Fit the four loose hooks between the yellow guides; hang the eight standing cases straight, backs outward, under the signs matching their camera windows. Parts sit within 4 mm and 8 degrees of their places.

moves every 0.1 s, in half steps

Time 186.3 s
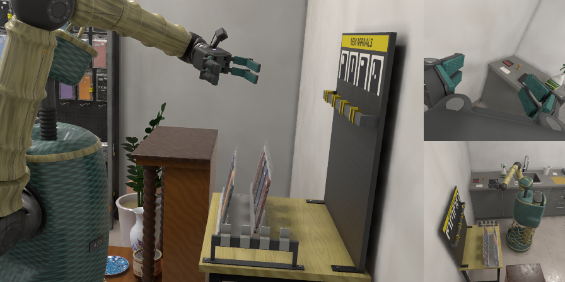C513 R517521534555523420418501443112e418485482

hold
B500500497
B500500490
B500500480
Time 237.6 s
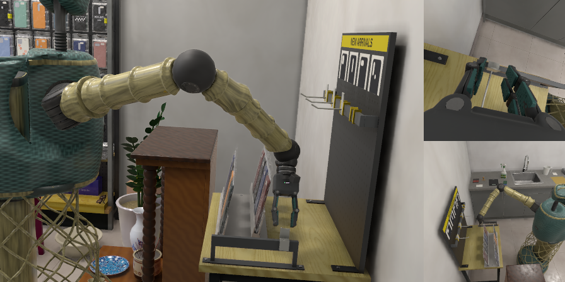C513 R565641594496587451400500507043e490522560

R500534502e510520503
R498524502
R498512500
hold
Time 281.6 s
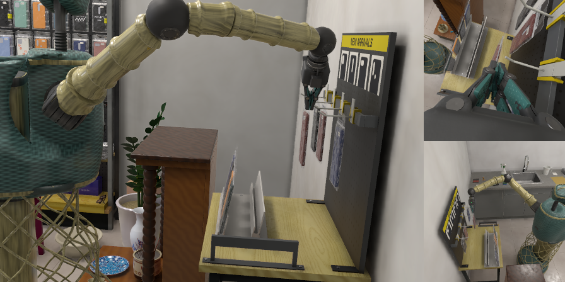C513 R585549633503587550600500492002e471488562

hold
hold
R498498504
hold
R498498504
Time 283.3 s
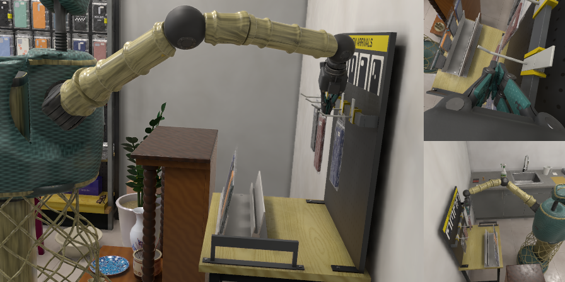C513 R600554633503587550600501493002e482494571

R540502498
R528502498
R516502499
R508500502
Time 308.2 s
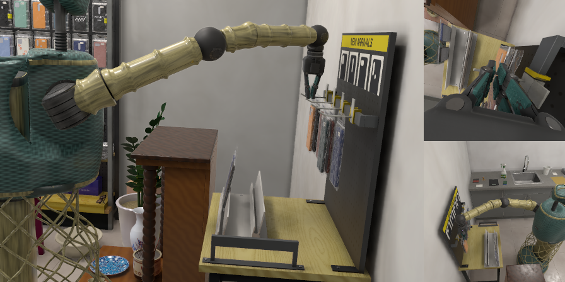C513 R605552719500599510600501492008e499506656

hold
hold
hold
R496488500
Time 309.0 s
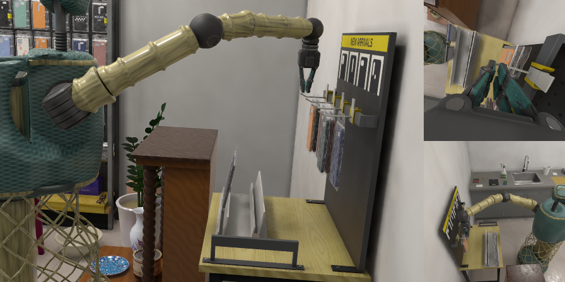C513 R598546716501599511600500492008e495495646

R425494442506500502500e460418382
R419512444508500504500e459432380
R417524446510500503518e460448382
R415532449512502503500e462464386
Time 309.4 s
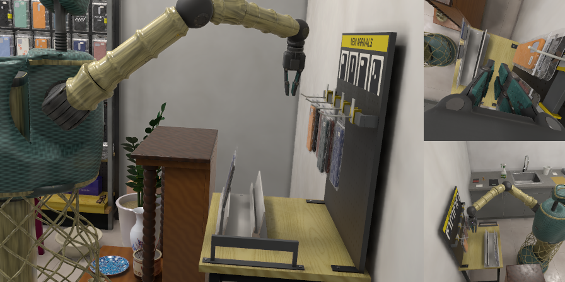C513 R579549702500598518600501492022e486479620

R415536451514502505500
R418542456514500505500
R418550462514500505500e473498401
R418556468516500505500e477510401
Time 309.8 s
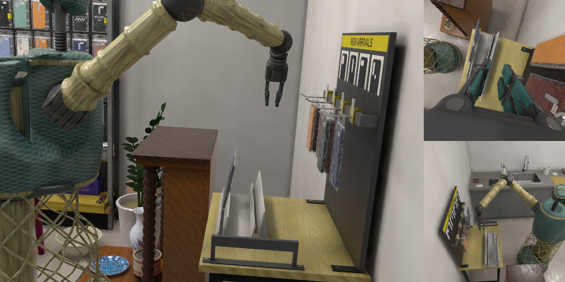C513 R563557694498596528600504491026e478475597

R420560470516500505500e479516409
R422564472516500505500e483520417
R425566478516500505500e486522425
R425568484514500505500e488526435
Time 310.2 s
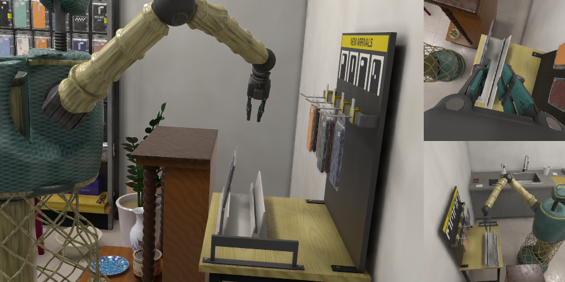C513 R545571688496592540599508492026e473479579

R425570486512500505500e491528442
R427572490510500503500e493526452
R429574492508500502500e498524462
R436572495508500502500e500522472
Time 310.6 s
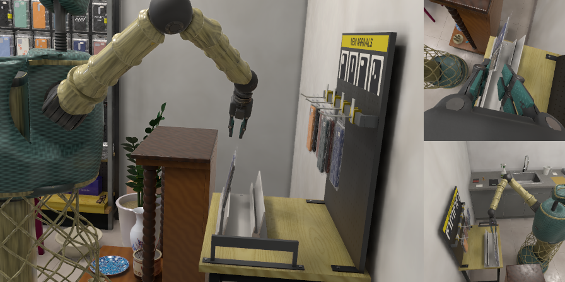C513 R527589685494588548599511492026e472484568

R444562499506500502500e503520482
R458546500504500502500e505516490
R474528499502500502500
R488514501
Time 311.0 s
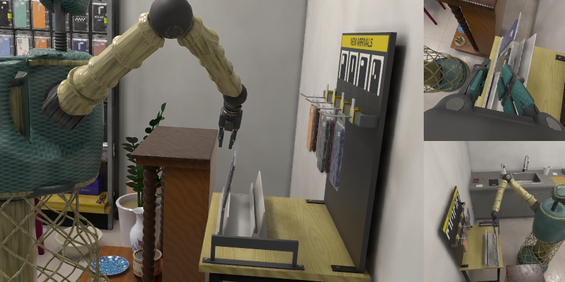C513 R520598685493586550599512492026e473487565

hold
hold
R500498500
hold
hold
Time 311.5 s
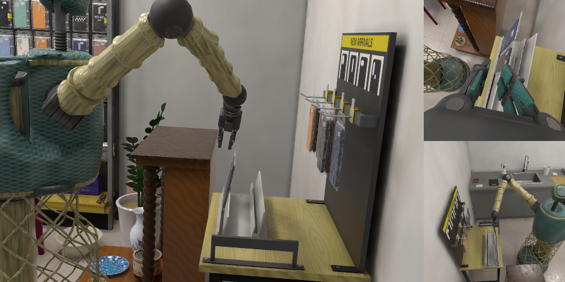C513 R519598685493586550599512492026e473487565

R506506504
R514514507500500502500
R531526510500500504500
R543536514500500506500
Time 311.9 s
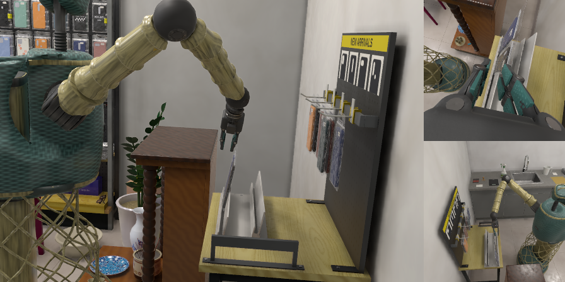C513 R521600686492586550599513493026e476490568

R545542518500500506500e545544520
R541546518500500504500
R525544521
R507538524502502500500
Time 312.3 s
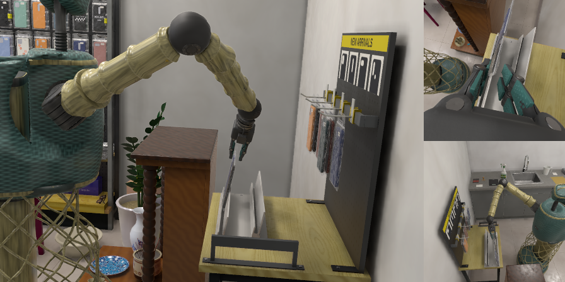C513 R531611690488586550598518493026e485498573

R499528520
R497520512500500500500
R498510506
hold
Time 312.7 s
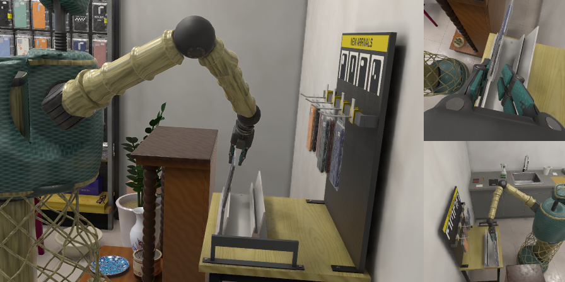C513 R531616693488585551598518493026e488500577

hold
R498498500500500500474
hold
hold
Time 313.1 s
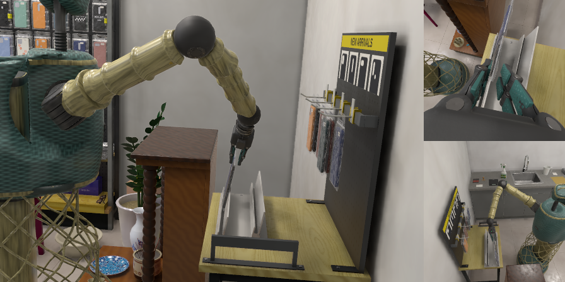C513 R531616693488585551598518493012e488500577

hold
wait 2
R498498502
R500488502
R504472500e491494490
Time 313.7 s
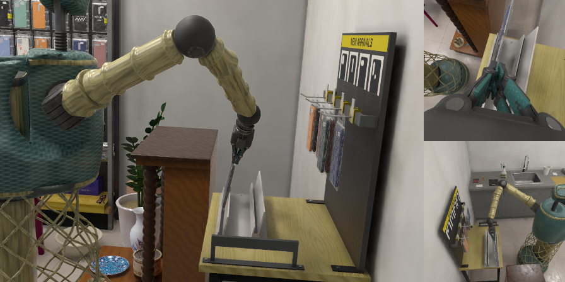C513 R531615693488585551598518493002e488499577

R508448500e483486487
R510426499e477474487
R512410497e471468484
R513406489e469470480
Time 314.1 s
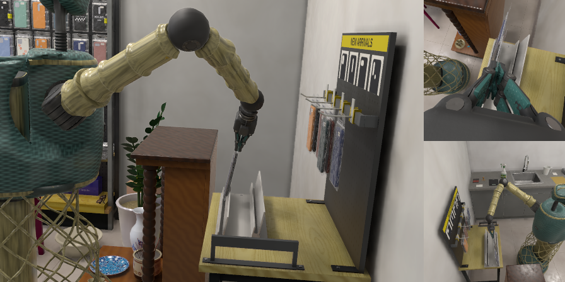C513 R533600692489585551598518492002e483494573

R516420459500500498500e462480460
R518436429e457494438
R521448411500500498500e458506430
R525454409500500498500e458508434
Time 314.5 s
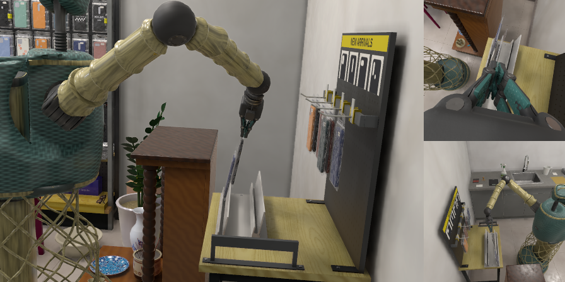C513 R537586682490585551598516492002e474492561

R527458410500500496500e459510440
R529458414e461512444
R531456412498500496500e463514448
R533458408498500494500e465514452
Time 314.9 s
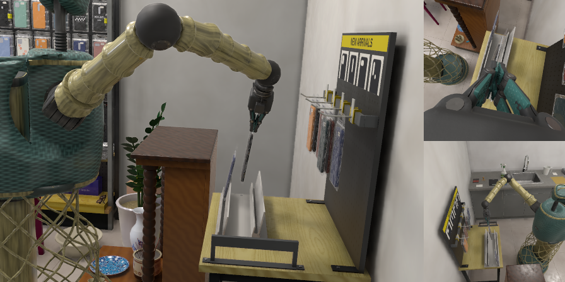C513 R544575659493586551599513492002e465495548

R535462410498500494500e468514458
R537462412498500494500e472516461
R539462414498500494500e476516467
R541462416500500494500e481514473
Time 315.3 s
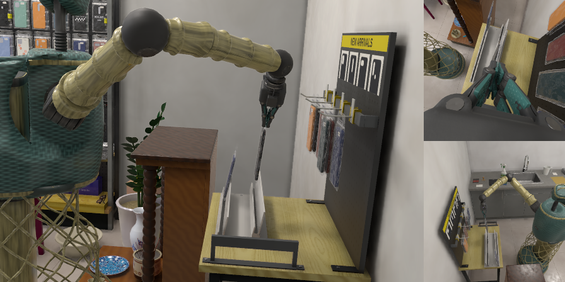C513 R552566639496586550599509492002e459499539

R543464414500500494500e485514477
R545464415498500494500e489512483
R550466417498500494500e495510490
R552466419498500494500e502508496
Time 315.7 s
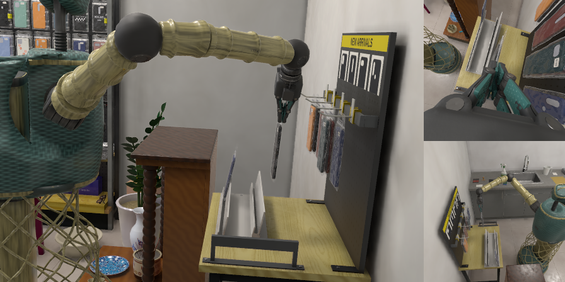C513 R562558620500586550600505492002e456502535

R556468419498500494500e508506502
R558470423e515504509
R560474429500500496500e523504517
R559478441e527502523
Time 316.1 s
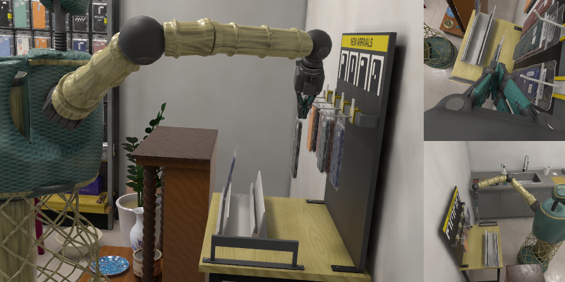C513 R573552604502586550600502492002e459503537

R544486462498500498500e525502521
R529492480e517500515
R514496493e509498510
hold
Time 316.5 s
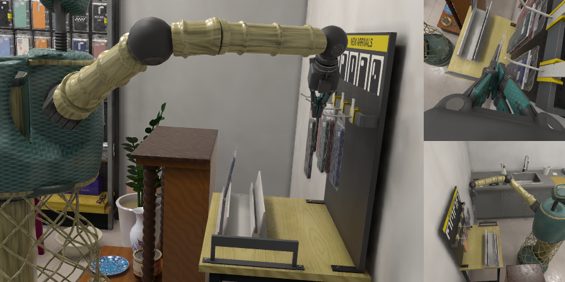C513 R582549596503587550600501493002e463503540

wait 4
R498498502
hold
hold
R506500502
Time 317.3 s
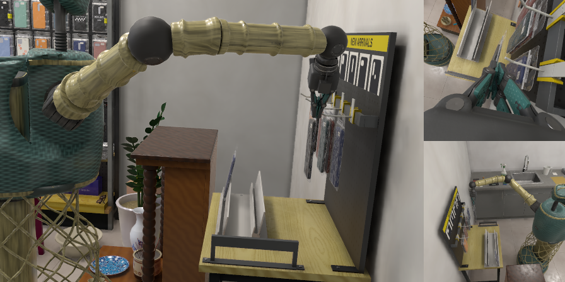C513 R582549596503587550600501492002e463503540

R514502501
R522506501
R526510501
R532516498
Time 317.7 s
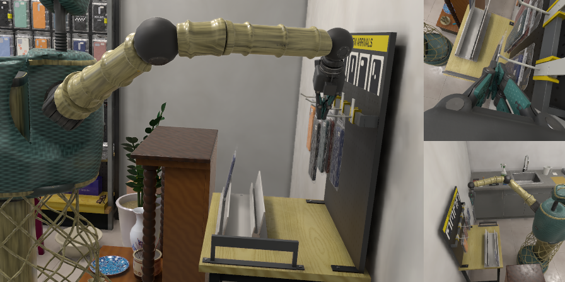C513 R586550596503587550600501493002e467503544

R536516498
R538512500
R538506500
R528504500
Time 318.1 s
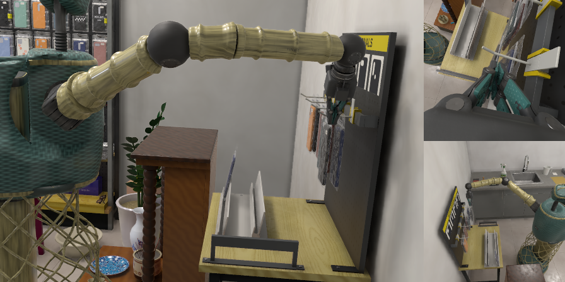C513 R595554595503587550600501493002e474505551

R516502501
hold
R500500502500500498510
R498500502500500498503
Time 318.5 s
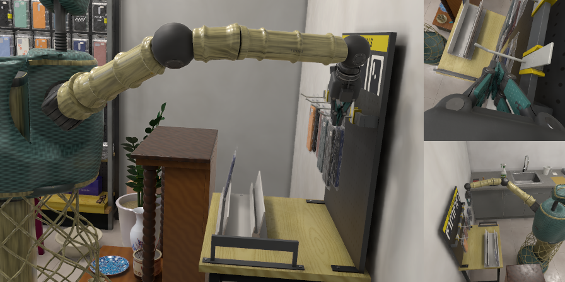C513 R598554595503587550600500493008e476505552

R498498502
hold
hold
R498496502496500500500
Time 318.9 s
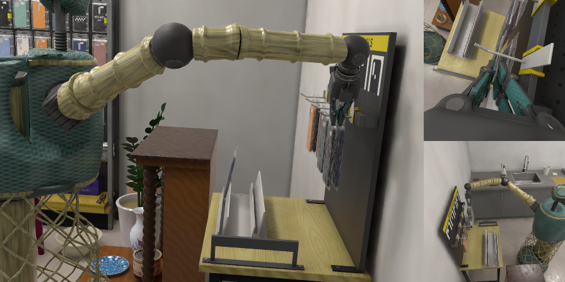C513 R598554595504587550600500493008e476505552

R498492504490500501500
R498486508480500503500e507480526
R499482510472500504500
R501480510466500502500
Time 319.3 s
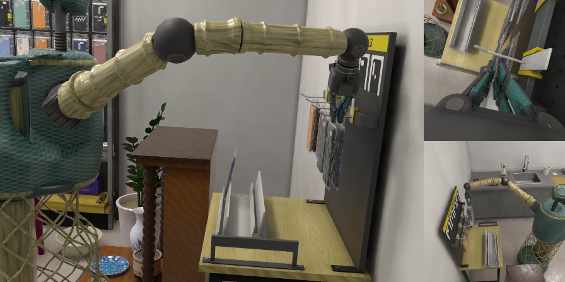C513 R598553596502591540600501493008e477501557

R499476510462500502500
R495476514464500502500
R491480523470500502500
R480490537482500501500
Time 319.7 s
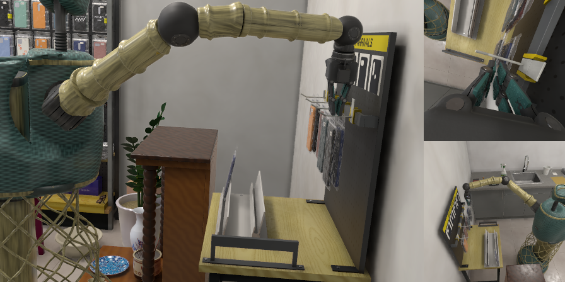C513 R597548599501599513600500493008e478491569

R473500550
R478514537e496494496
R491524521
R502524508
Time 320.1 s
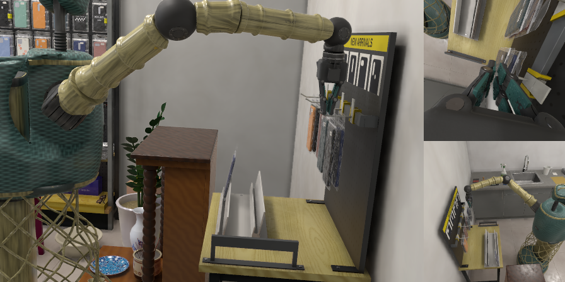C513 R593549606501599510600500492008e476488569

R506514504
R506502502
R506498502
R508498502
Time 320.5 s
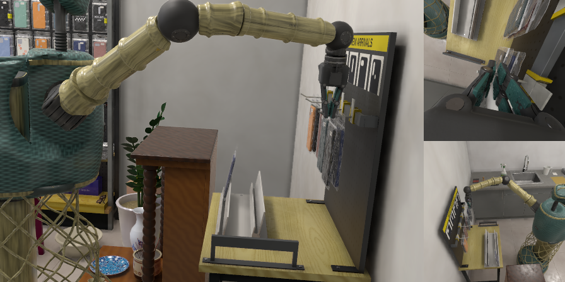C513 R595552607501599510600500493008e478489570

R508500502
hold
R500498500
hold
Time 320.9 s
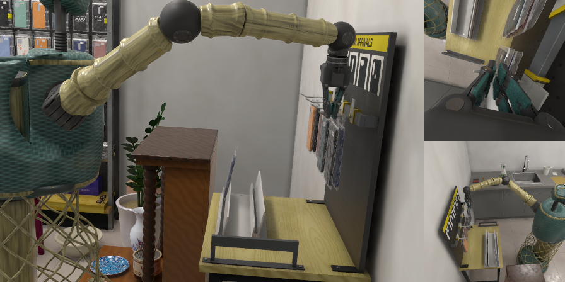C513 R596552607501599511600500493008e479490571

hold
hold
hold
hold
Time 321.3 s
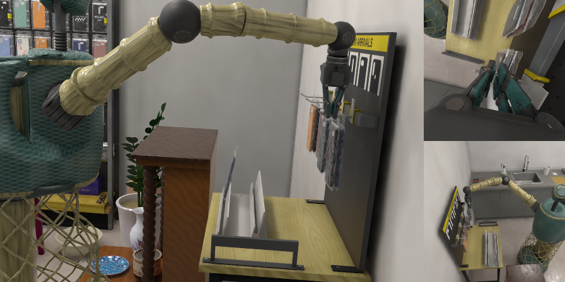C513 R596552607501599510600500493008e479490571

hold
hold
hold
hold
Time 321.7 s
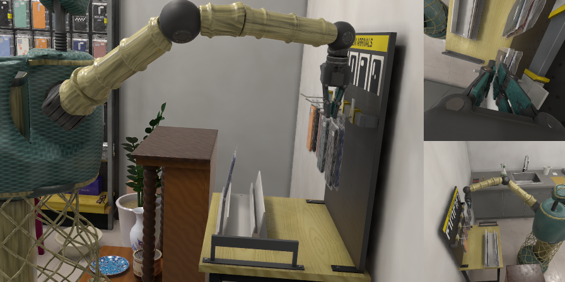C513 R596552607501599510600500493008e479490571

hold
hold
hold
R494488500
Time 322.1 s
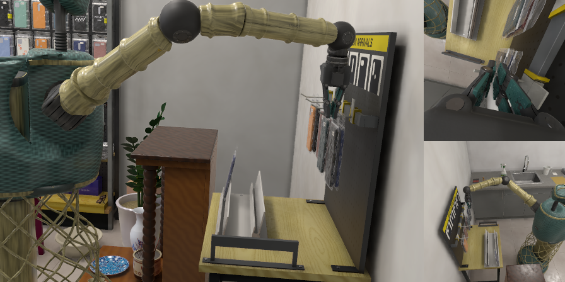C513 R596552607501599510600500493008e479490571

R486474503
R475460519
R464456542502500502500
R454466567504500502500e476474497
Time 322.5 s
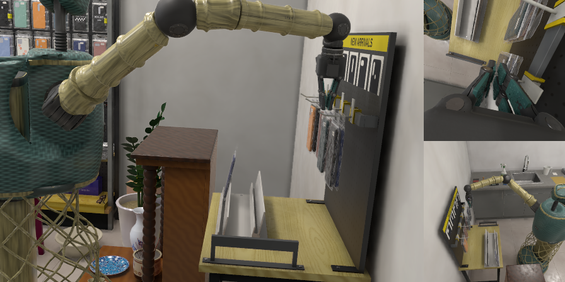C513 R591545610500599511600500493008e475485571

R446484583504500502500e476478493
R445498587506500502500e478478495
R443508587508502502500e480480497
R443516585508502502500e484486497
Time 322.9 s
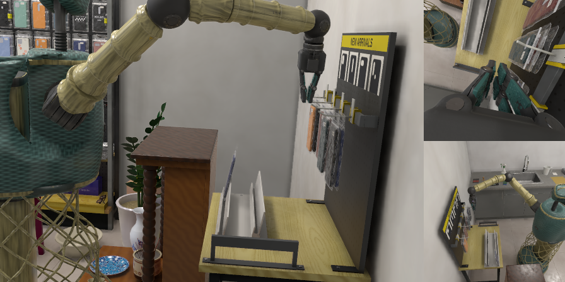C513 R581543627500599514600501492008e470480570

R441522585510500503518e488490497
R443528585510500503500e490494495
R442532583512500503500e494496494
R442536581512500503500e496500494
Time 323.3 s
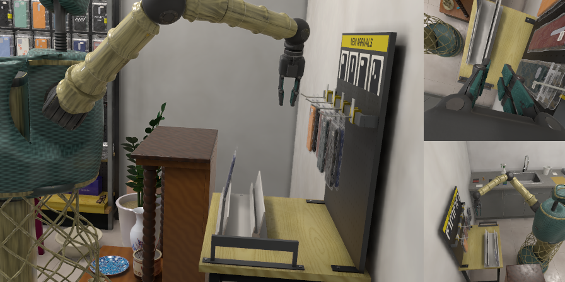C513 R568549645499598521600503492026e467478570

R442538579512500503500e500502494
R444542579514500503500e502506496
R446546577514500503500e506508498
R446548577514502503500e508510500
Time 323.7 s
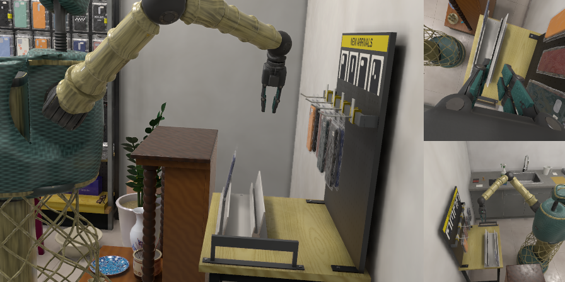C513 R555558663497595530599506492026e467478570

R448548577514502503500e512508503
R448552575514500503500e516510507
R450554575512500501500e519512511
R450556575512500501500
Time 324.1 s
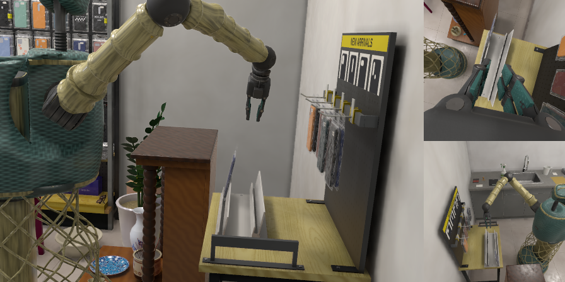C513 R542570681495592539599509492026e471480572

R452556575512500503500
R452558575510502503500e528510531
R454558575508502502500e530512534
R456560574508500502500
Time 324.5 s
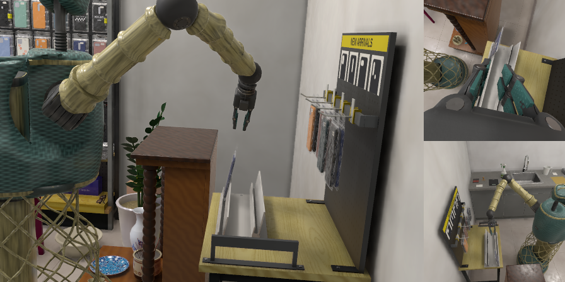C513 R533581695494589545599511492026e476481579

R458560574508500502500
R462556570506500500500
R467550564506500500500e529512549
R474536545e524516533
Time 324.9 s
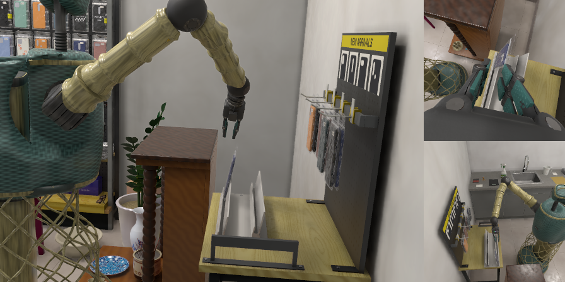C513 R523595713493587549599512492026e482483591

R485524527e515510521
R495510512502500500500e507504510
R498504504e504504502
Re502502498
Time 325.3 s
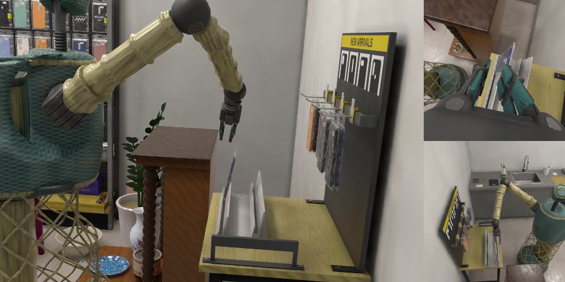C513 R521598716493586550599512492026e484484594

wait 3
R500500500
hold
hold
R506506502
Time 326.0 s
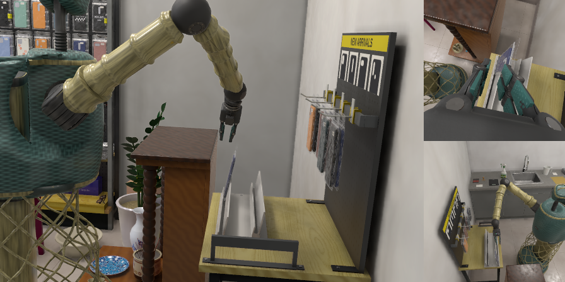C513 R522598716493586550599512492026e485484594

R514514505500500502500
R529526510500500504500
R543536514500500506500
R547542517500500506500
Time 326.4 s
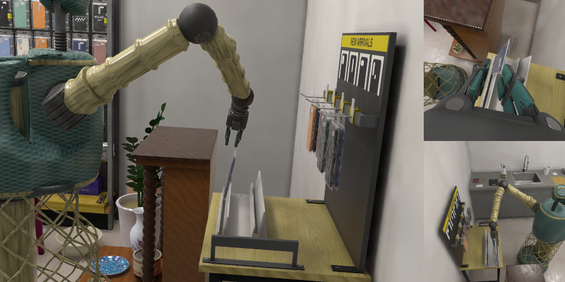C513 R529605718490586550598516492026e490490596

R541544520502500504500
R523544521e531544520
R507540522
R499530518500500500500
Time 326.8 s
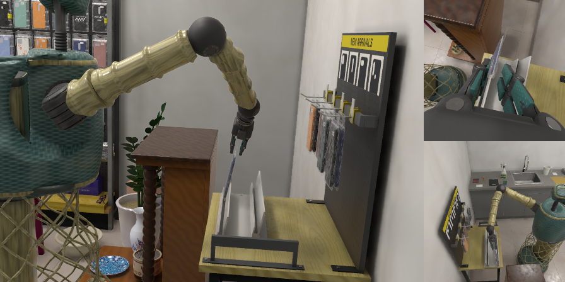C513 R533614722488585551598518493026e496499601

R499518514
R496510506
hold
hold
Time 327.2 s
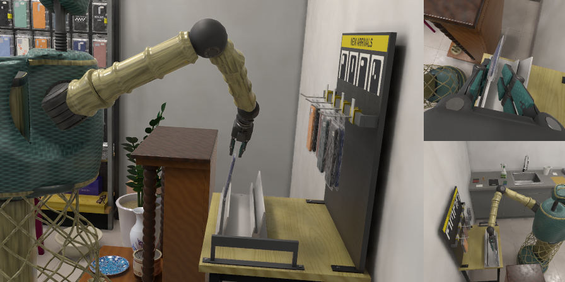C513 R533616724488585551598518493026e498500603

hold
R500500502500500500474
hold
hold
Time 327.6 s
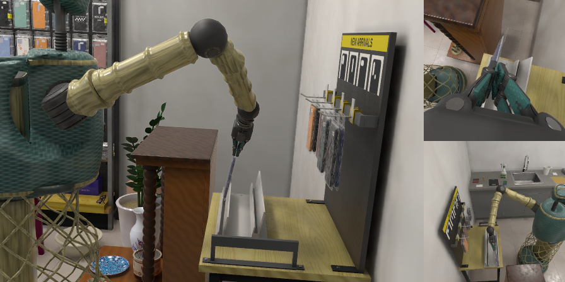C513 R533616724488585551598518493002e498501604

hold
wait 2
R500492500
R502480500
R506458500
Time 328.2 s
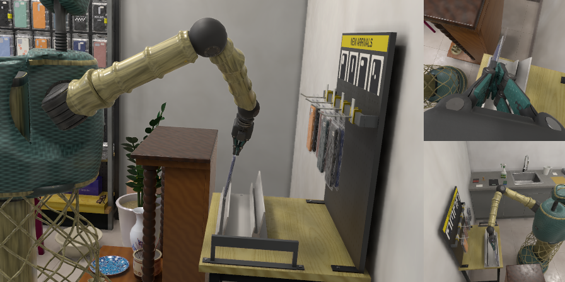C513 R534614724488585551598518493002e497499603

R510436499e483476487
R512416499e477470481
R514404495e473464479
R527406479e474470471
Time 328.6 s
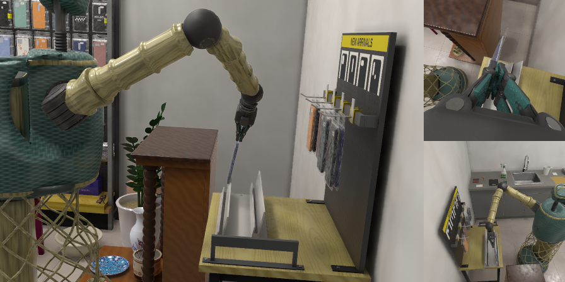C513 R536597723489585551598517493002e492493600

R542422454500500498500e478484455
R553440437500500496500e481496447
R558444431500500494500e481498449
R558444431500500494500e482498455
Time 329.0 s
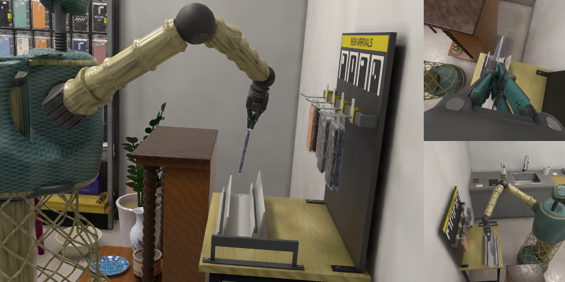C513 R547582711491586551599515493002e487490589

R556446433498500494500e482498459
R559444435498500492500e484498465
R561446435499500490500e484498469
R563448435499500490500e486500471
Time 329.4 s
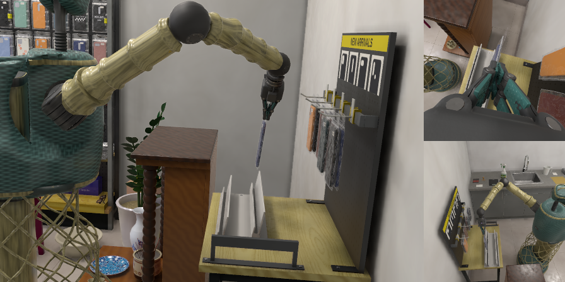C513 R561570696496586550599509493002e484490581

R563446435500500492500e491502476
R563444439498500492500e493502484
R565446440498502492500e497504490
R565450444500502494500
